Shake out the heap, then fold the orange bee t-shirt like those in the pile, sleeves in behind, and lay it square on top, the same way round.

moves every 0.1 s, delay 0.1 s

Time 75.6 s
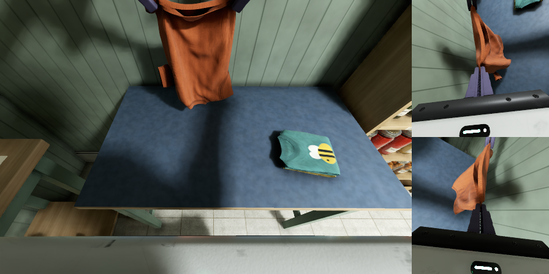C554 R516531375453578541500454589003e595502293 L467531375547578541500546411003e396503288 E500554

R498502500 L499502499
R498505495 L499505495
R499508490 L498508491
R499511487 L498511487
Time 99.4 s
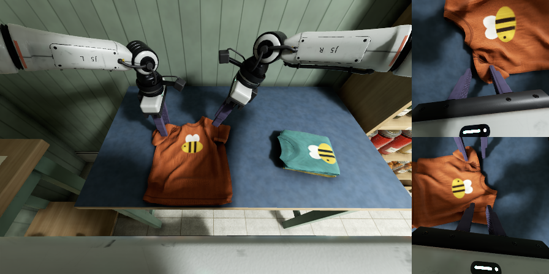C554 R507604347460592500527511596032e592524301 L460616347500600500500500400050e408521301 E500554

hold
L500500500
hold
L500501500
L500503500
L500504500
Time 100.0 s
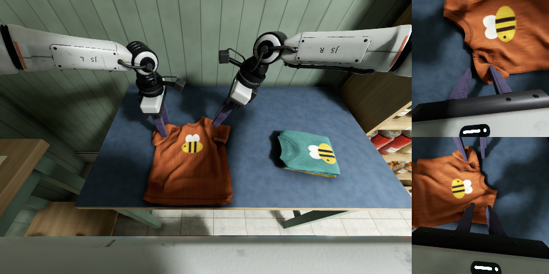C554 R507604347460592501527511596032e592524301 L460616347500600500500500400050e407521301 E500554

L500503500
L500502500
L500502500
L500502500
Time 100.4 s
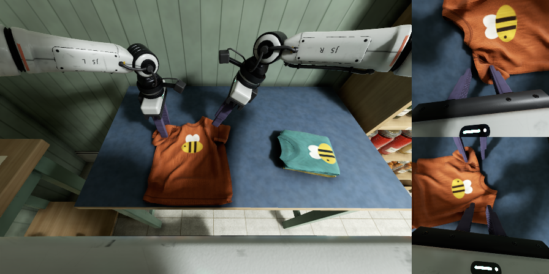C554 R507604347460592501527511596032e592524301 L460617347500600500500500400050e408522301 E500554

L500502500500500500493
hold
hold
hold
L500502501500500500494
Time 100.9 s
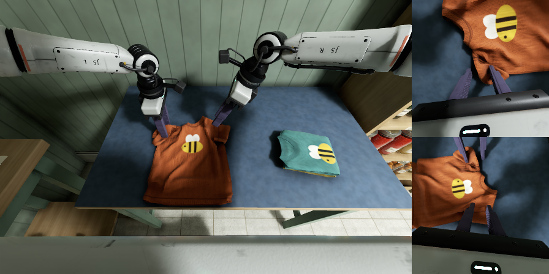C554 R507604347460592501527511596032e592524301 L461618347500600500500500400043e408522301 E500554

hold
L500502500501500500494
hold
hold
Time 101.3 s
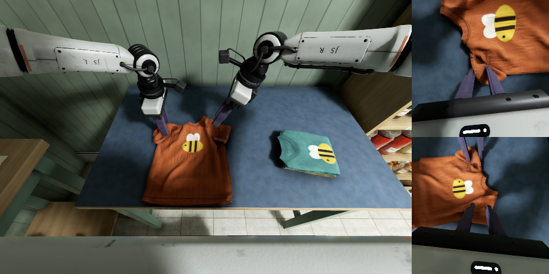C554 R507604347460592501527511596032e592524301 L461618347500600500500500400032e408522302 E500554

hold
L499503500
hold
L499503500500500500497
L500503500500500500490
L500503500500500500490
L499503501500500500508
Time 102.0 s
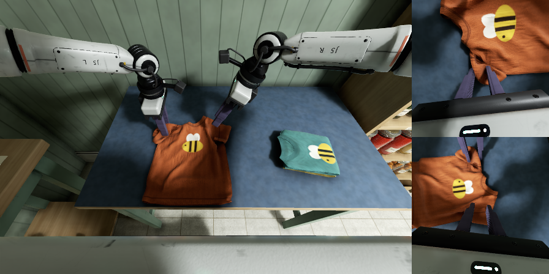C554 R507604347460592501527511596032e592524301 L461618347500600500500500400024e408522302 E500554

hold
hold
hold
hold
